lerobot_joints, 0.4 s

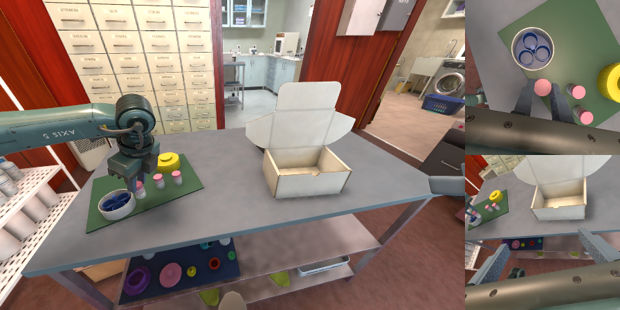R joints -6 68 70 143 -67 94 28, 282 -298 261, 68 41 -60, 41 -90 -15, 110. L joints 104 47 -98 110 -94 104 136, 444 253 93, 9 33 -94, 97 -26 0, 25. Torso joints 271. Base. Head 0 34. Camera 118 0 407, 83 0 -57, 0 -100 0
{"right_j1.pos": -5.5, "right_j2.pos": 67.8, "right_j3.pos": 69.8, "right_j4.pos": 142.7, "right_j5.pos": -66.8, "right_j6.pos": 94.1, "right_j7.pos": 28.2, "right_grip.pos": 100, "left_j1.pos": 104.4, "left_j2.pos": 46.7, "left_j3.pos": -98.1, "left_j4.pos": 110.2, "left_j5.pos": -93.7, "left_j6.pos": 103.8, "left_j7.pos": 136.1, "left_grip.pos": 23, "t1.pos": 271.2, "forward.pos": 0.0, "left.pos": 0.0, "turn_left.pos": 0.0, "pan.pos": 0.0, "tilt.pos": 34.4}

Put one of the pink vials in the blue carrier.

{"right_j1.pos": -5.5, "right_j2.pos": 67.8, "right_j3.pos": 69.9, "right_j4.pos": 142.7, "right_j5.pos": -66.8, "right_j6.pos": 94.1, "right_j7.pos": 28.2, "right_grip.pos": 100, "left_j1.pos": 109.4, "left_j2.pos": 50.5, "left_j3.pos": -98.3, "left_j4.pos": 114.7, "left_j5.pos": -93.5, "left_j6.pos": 101.4, "left_j7.pos": 119.8, "left_grip.pos": 21, "t1.pos": 270.7, "forward.pos": 0.0, "left.pos": 0.0, "turn_left.pos": 0.0, "pan.pos": 0.0, "tilt.pos": 34.4}
